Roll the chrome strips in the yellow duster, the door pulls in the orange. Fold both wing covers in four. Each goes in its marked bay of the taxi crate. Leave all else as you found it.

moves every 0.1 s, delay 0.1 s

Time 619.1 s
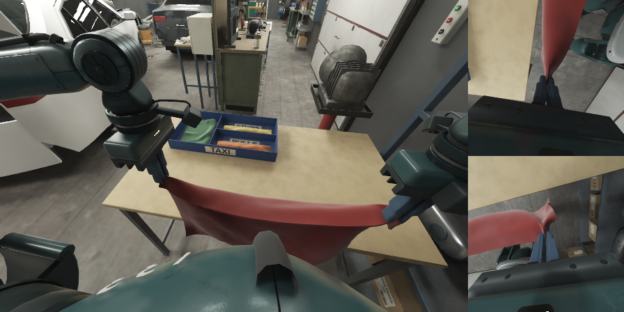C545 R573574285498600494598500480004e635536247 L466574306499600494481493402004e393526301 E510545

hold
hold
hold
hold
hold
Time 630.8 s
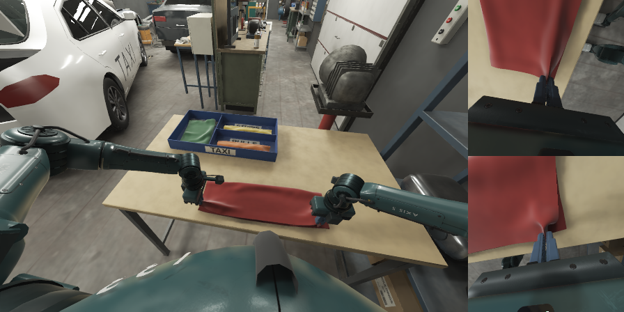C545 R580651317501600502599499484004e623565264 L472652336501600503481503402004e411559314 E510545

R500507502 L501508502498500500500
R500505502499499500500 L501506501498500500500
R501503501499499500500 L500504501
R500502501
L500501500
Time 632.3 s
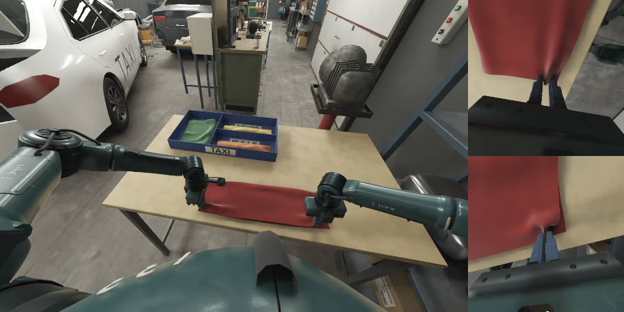C545 R579653317516599497598484486004e619566270 L472656336499600500481500402014e413561314 E510545

R500498500498500489500 L500500498
R499499500498500489500 L500500498499500500510
R499501500498500490500 L499500498
R500502501498500490500 L499500498500500500514
R500504500498500489500 L499500497
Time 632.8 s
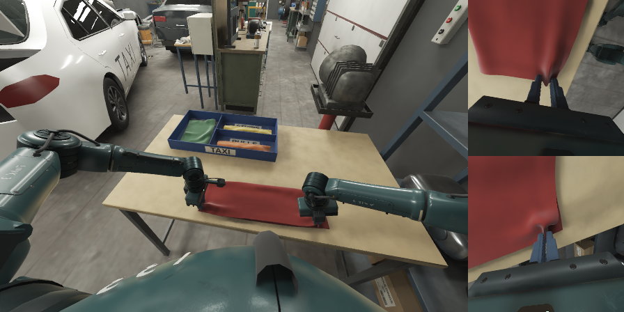C545 R579653317534594493593465487004e613568277 L472656335500600499481499402022e413561314 E510545

R500504500498500490500 L500500497500500500504
R500504500499499491500 L500500498
R500503500499500492500 L499500498
R499502500499500494500
R500501500499500496500 L500500499
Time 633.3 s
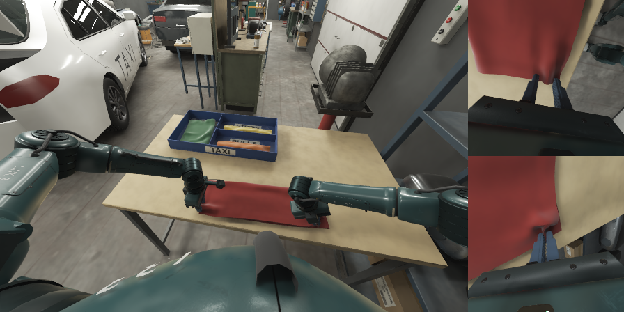C545 R579655318549587490586450488004e605570282 L472656334500600500481500402028e412561314 E510545

R500501500
R500501500500500499500
hold
hold
R501500500500500500510
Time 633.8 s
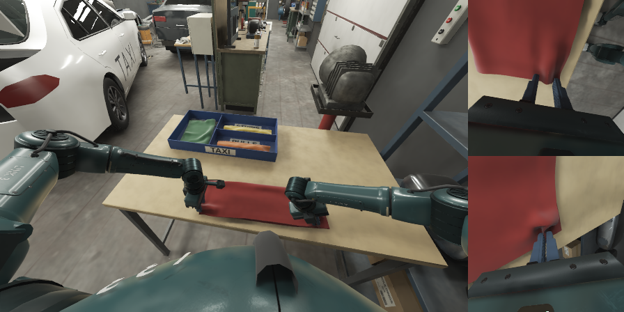C545 R579655318551585490584448489004e603571283 L472656334500600500481500402028e412561314 E510545

R502499500500500500512
R503498499
R503498499500500499509
R504498500
R503498500499500500509
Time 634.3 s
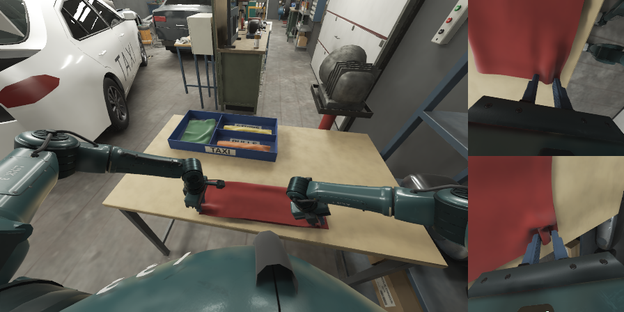C545 R580654317552585490584447489024e604571283 L472656334500600500481500402028e412561314 E510545

R504498499
R503498500500500500504
R503499500
R502499500
hold
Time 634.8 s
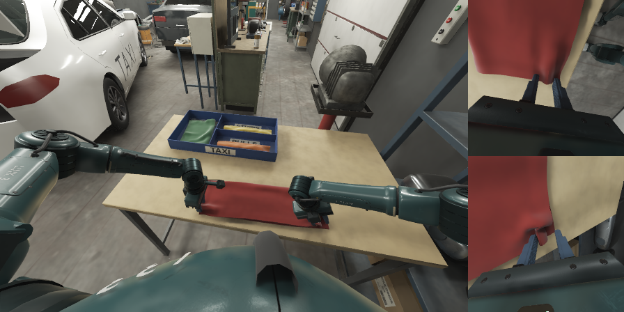C545 R582653317552585490584447489036e605570282 L472656334500600500481500402028e412561314 E510545

R501500500
hold
hold
R500498500 L500496500500501500500
R499494500500500501500 L500490500500502500500
R498490500500500502500 L500483500500503500500
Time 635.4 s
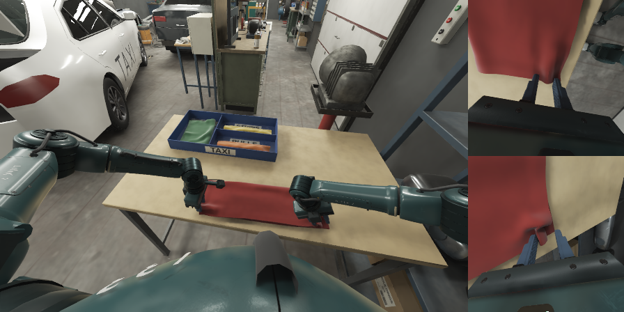C545 R582652317552585490584447489036e606569282 L472654334500600500479500402028e411560313 E510545

R497487500501500502500 L501478500500505500503
R498485500501500503500 L505476501500508500500
R500483499501500504500 L510478502500511500504e503486505
R502484498501500505500 L513483503500513500500
R505487497501500507500 L514488504500515501504
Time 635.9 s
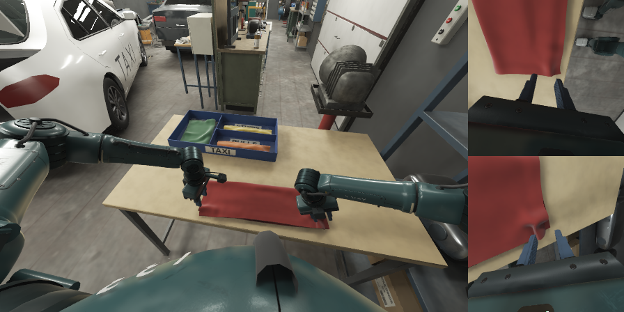C545 R581645317547588491587452488036e610566280 L475644334500600500466500406035e410555314 E510545

R507489496502500508500 L516491505500517500500
R508490495502500509500 L518492505500517500504
R510490494502500509500 L519492505500517500500
R512490494503500509500 L519492505500517500504
R512491494503500510500 L519492506500517500500
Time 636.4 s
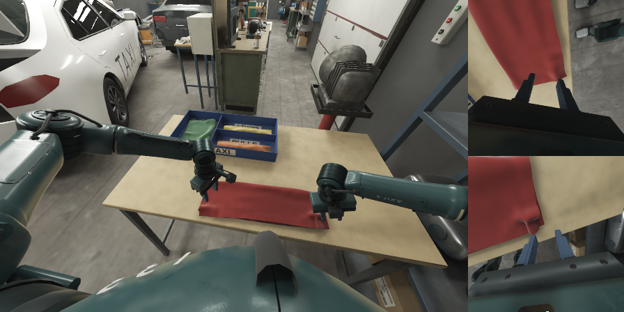C545 R586638314531595496594468486036e622560269 L485639337500600500436500423047e419553319 E510545

R512491494503500510500 L519493505500517500504
R512491494503500509500 L519493505500517500500
R511491494502500509500 L518493505500517500504
R511490494502499509500 L519492506500517500500
R512490494503499509500 L518492505500517501503e519495506
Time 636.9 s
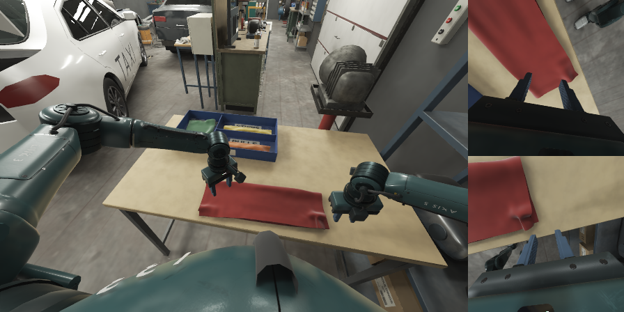C545 R593633311514599501598486486036e631555255 L495635340500600500415500447055e428552322 E510545

R511492494503500509500 L516493505500515501500e517495505
R510493495502500508500 L514494504500513500500e514495504
R507495496501500506500 L511496503500510499500
R504496497501500504500 L508497502500507500500
hold
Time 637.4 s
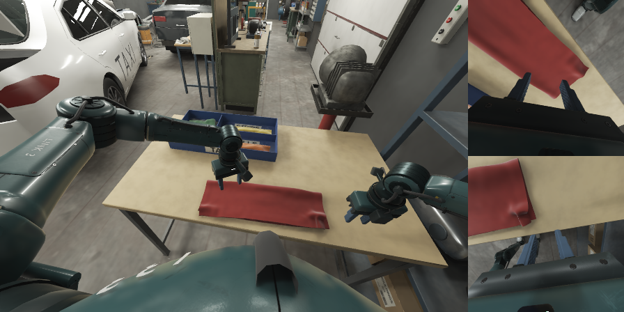C545 R597629308502600505599498486036e634552246 L502632342500600500406500466058e434549324 E510545

R501499499
hold
hold
L506502499500503500503
L514504499500506500505
L522507498500509500500
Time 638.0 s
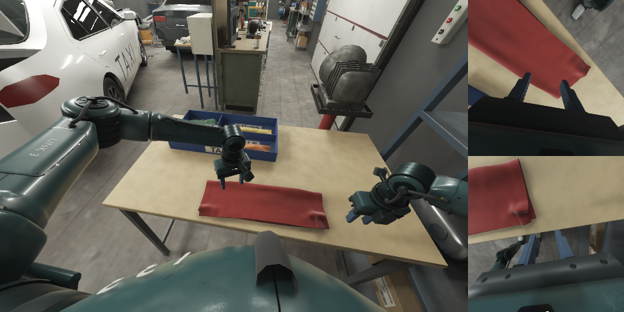C545 R597629308501600505599499486036e635551244 L505632342499600500404499472063e437550324 E510545

L526508497500511500500
L529509497500512499500
L529509497500513499504
L529509497500513500500
L529509496500513500500
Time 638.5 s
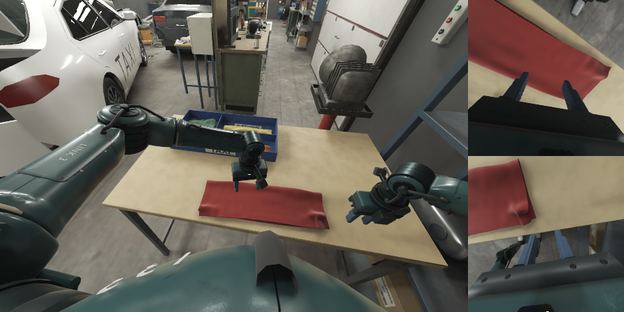C545 R597629308502600505599499486036e635551244 L520637340500600500400500494067e452555324 E510545

L529509497500512500500
L528509497500512500500e530505495
L523507497500510500500
L517504498500507499503
L508503499500504499500
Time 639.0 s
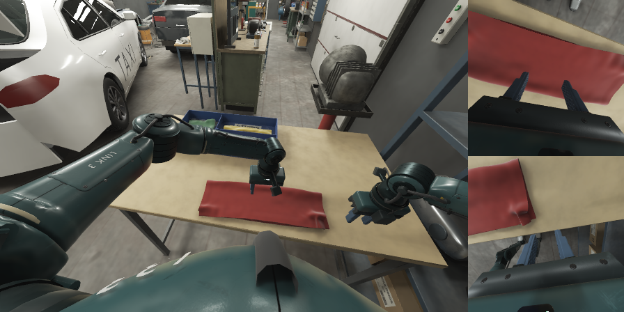C545 R597629308501600505599499486036e635551244 L532641338500600500401500513067e464558322 E510545

L502501500
hold
hold
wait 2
R498502502500500500497 L500502500
R496505503499500500493 L500504501
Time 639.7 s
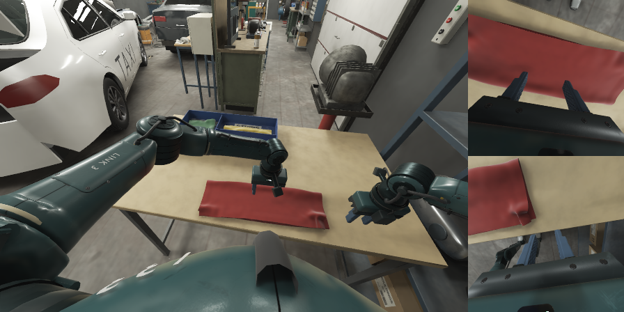C545 R597629308501600505599499486033e635552245 L533642338501600500401501515070e465559321 E510545

R493508504 L500506501
R491510505499500500493 L500507500
R489512506499500501500e494505515 L500509500
R488513507498500501493e493505517 L499510501
R487514508e492506518 L499510501
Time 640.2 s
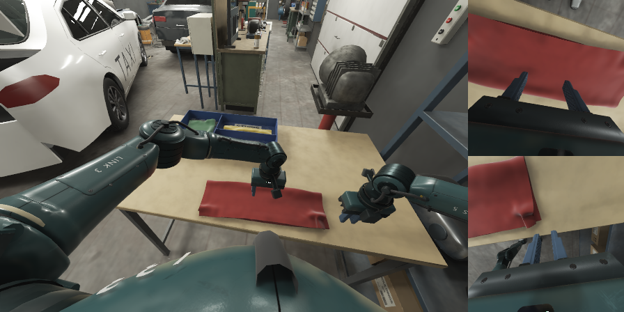C545 R592635311501600502599500486014e632554252 L533646339501600500401501515070e466561320 E510545

R487514508498500500495 L499510501
R488514507 L499511501
R489515507499500501500 L499511501
R490517506 L500510501500499501500
R491517506500500500497 L500510501
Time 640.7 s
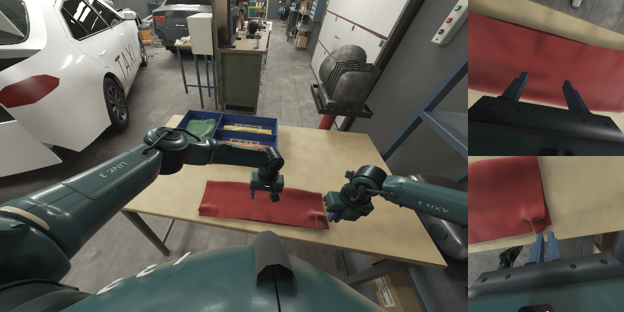C545 R586642315500600500599500486009e629558258 L533651339500600500401500515070e467564319 E510545

R493516505 L500509501
R494515504500500500497 L499508501
R496511502 L499506500
R497508501 L500504500
L500502500
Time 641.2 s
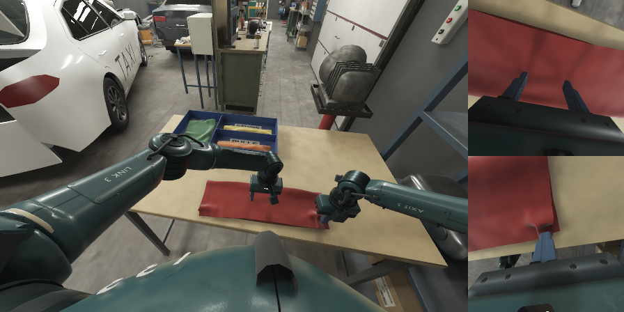C545 R583650317500600500599500486000e625563263 L533655339500600500401500514070e469567317 E510545

L500501500
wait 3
L500501500
L500503500
L500504500
L500504500
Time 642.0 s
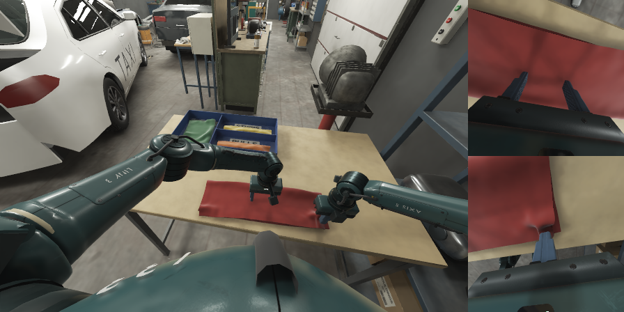C545 R583650317500600500599500486000e624563263 L533657339500600500401500514070e469568317 E510545

L500503500
L500503500
L500503500
L500504500
L500504500
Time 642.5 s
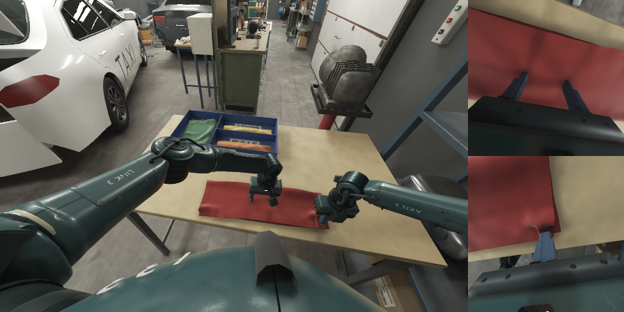C545 R583650317500600500599500486000e624563263 L533658339500600500401500514070e470569316 E510545

L500504500
L500500500
hold
hold
hold
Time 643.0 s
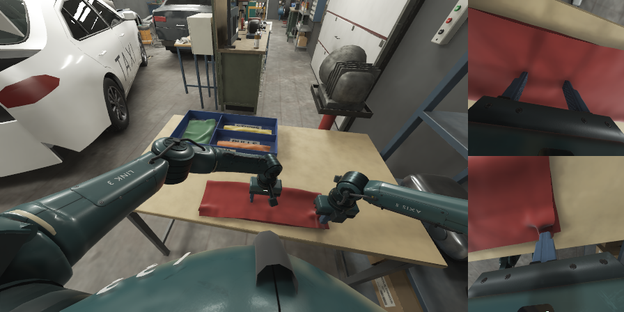C545 R583650317500600500599500486000e624563263 L533658339500600500401500514070e470569316 E510545

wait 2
R500501500
R501503500
R501504500
R501505500
R501506500
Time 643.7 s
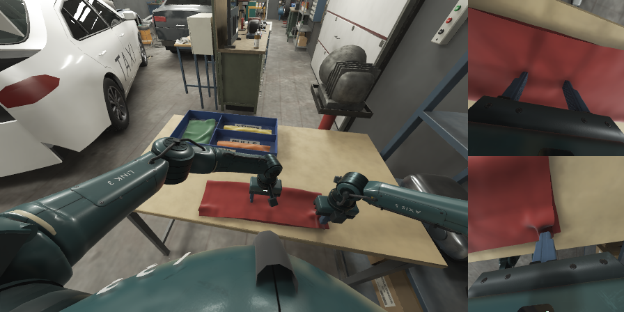C545 R583652317500600500599500486000e624564263 L533658340500600500401500514070e470569317 E510545

R501506499
R501506499
R501506500
R501506500
R501505500
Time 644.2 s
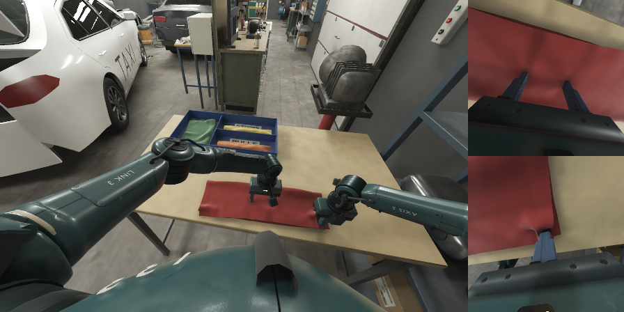C545 R583654317500600500599500486000e624565263 L533658340500600500401500514070e470569317 E510545

R501504500
R501504500
hold
hold
hold
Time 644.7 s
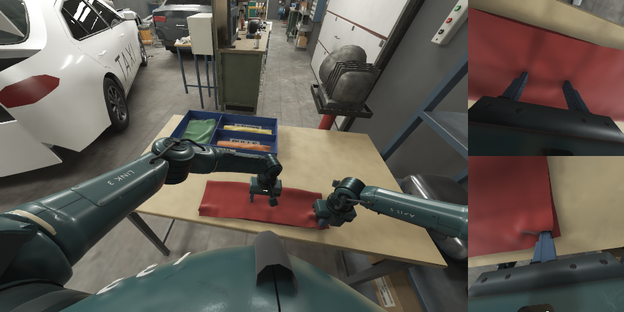C545 R584657317500600500599500486000e623566264 L533658340500600500401500514070e470569317 E510545

R501501499
R501501498
R503501497
R504501496
R504501496
R504501496
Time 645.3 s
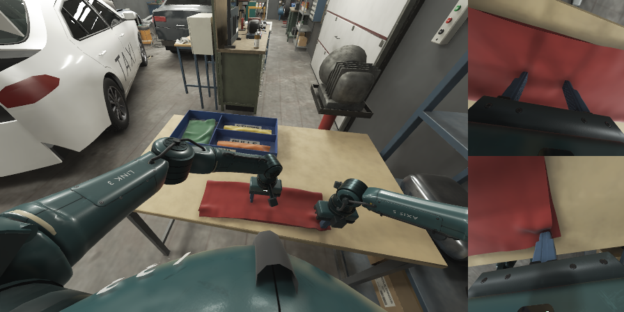C545 R585657315500600500599500486000e624565262 L533658340500600500401500514070e470569317 E510545

R505501496
R505501495
R505501495
R504501496
R503500497
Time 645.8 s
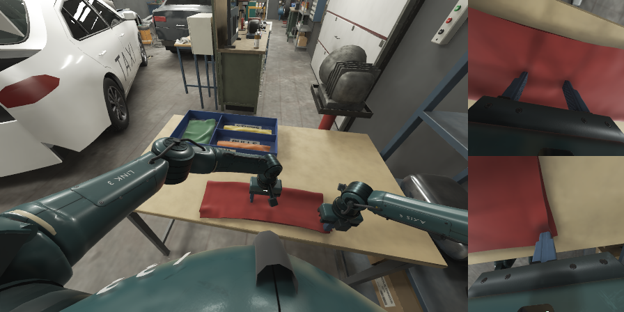C545 R587657313500600500599500486000e626565260 L533658340500600500401500514070e470569317 E510545

R502500498
R502501499
hold
hold
hold
R501494499
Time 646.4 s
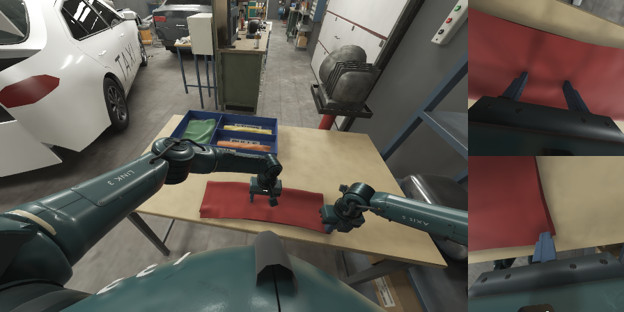C545 R588657312500600500599500486000e626565259 L533658340500600500401500514070e470569317 E510545

R502487499500500499510
R503480498501500499506
R503475496501500500512
R506474494
R508475491501500500519
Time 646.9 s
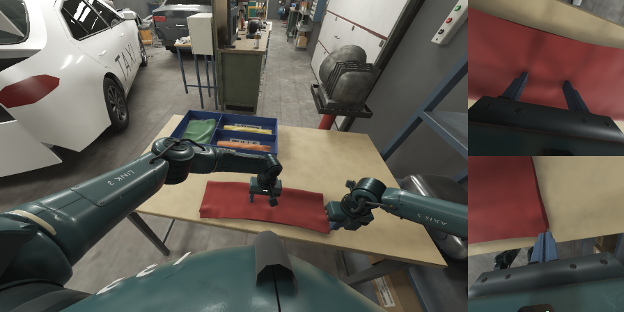C545 R590646310501600501599500486011e630560254 L533658340500600500401500514070e470569317 E510545

R509475490
R509476490501500500511
R509476490502500500500
R509476490502500499506
R508480492
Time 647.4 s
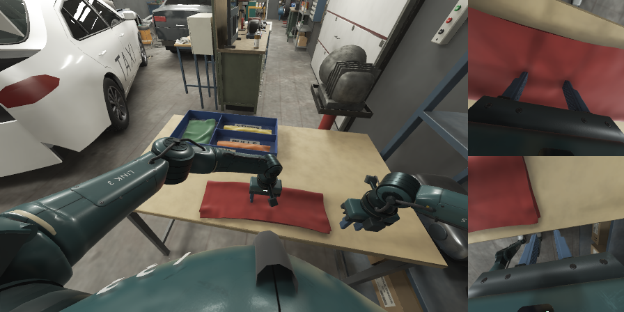C545 R595633305501600505599499486036e635553244 L533658340500600500401500514070e470569317 E510545

R506486494501500500500
R503494497
hold
hold
R500500500
hold
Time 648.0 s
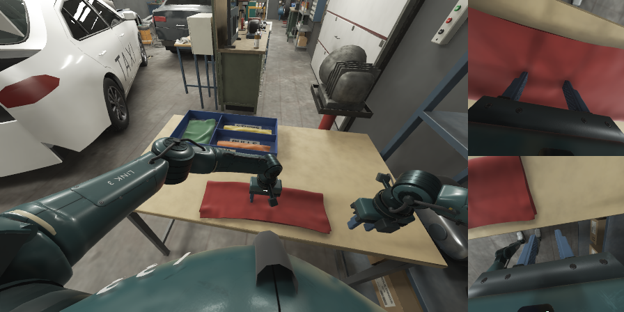C545 R596629303501600506599499486036e636551240 L533658339500600500401500514070e470569317 E510545

hold
L500503500
hold
L500503500
hold
L500504500
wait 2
L500503500500500500494
hold
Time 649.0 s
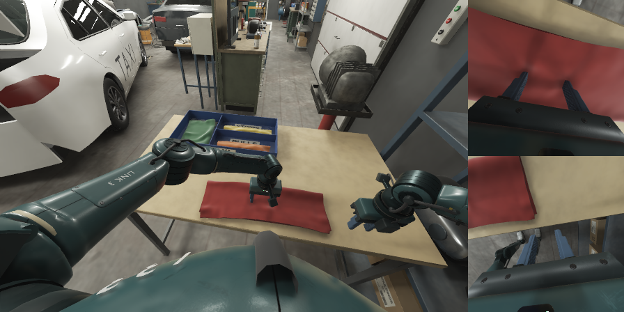C545 R597629303501600506599499486036e636551241 L533659340500600500401500514070e470569316 E510545

L500504500
hold
L499504500500500500494
hold
hold
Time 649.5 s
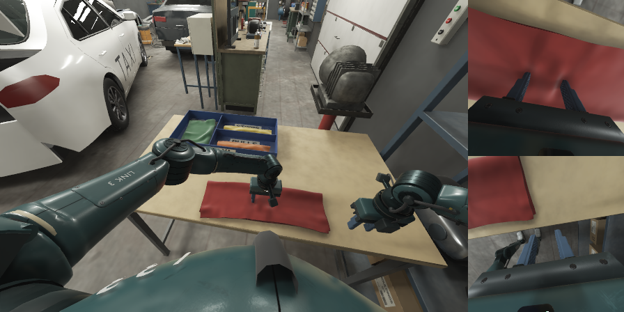C545 R596629303501600506599499486036e636551241 L533659340500600500401500514059e470569316 E510545

hold
L499504500500500501494
hold
hold
hold
L499504500500500500494
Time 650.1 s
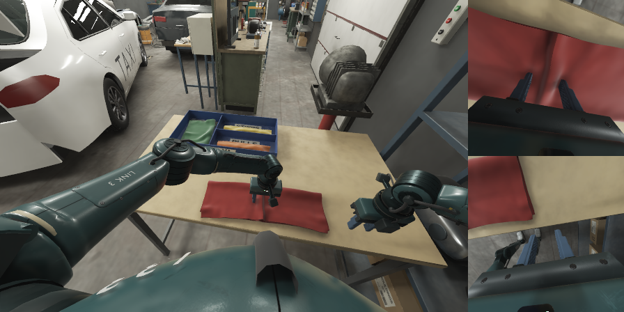C545 R596629303501600506599499486036e636551241 L533659340500600500401500514054e470569316 E510545

hold
L498504500
hold
L498504500500500501494
hold
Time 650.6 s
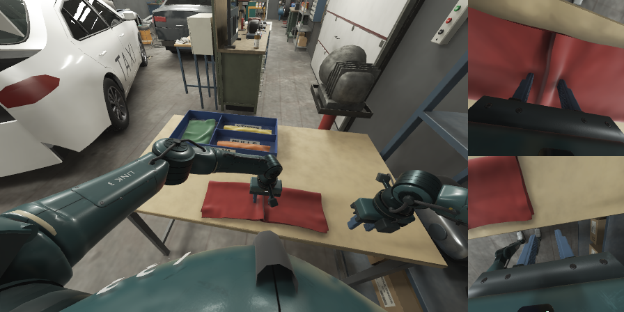C545 R596629303501600506599499486036e636551241 L533659340500600500401500514045e470569316 E510545

hold
hold
L499505500500500500494
hold
L498504499
hold
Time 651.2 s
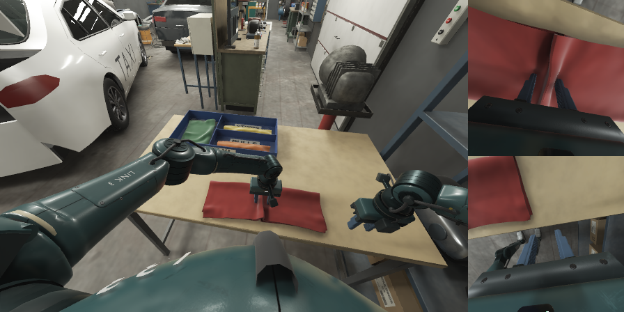C545 R596629303501600506599499486036e636551241 L533659340501600501401500514038e470570316 E510545

L498504500499500501494
hold
hold
hold
L499504499500500500493
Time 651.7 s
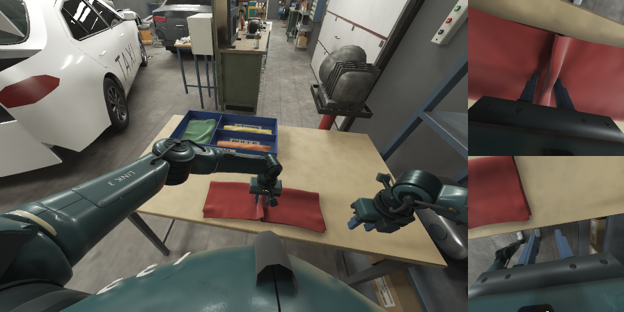C545 R596629303501600506599499486036e636551241 L533659340500600500401500514033e470570316 E510545

hold
hold
hold
L499505500500500501493
hold
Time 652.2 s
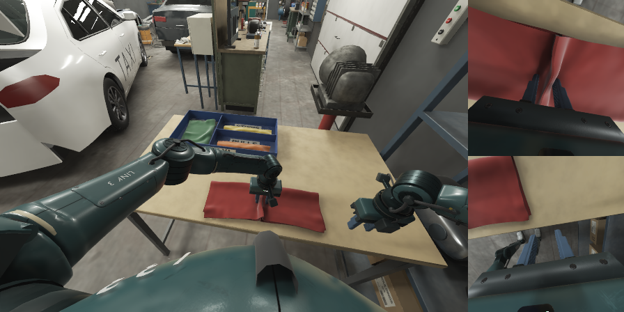C545 R596629303501600506599499486036e636551241 L533659340500600500401500514024e470570316 E510545

L499504499
hold
L499504499499500500493
hold
hold
hold
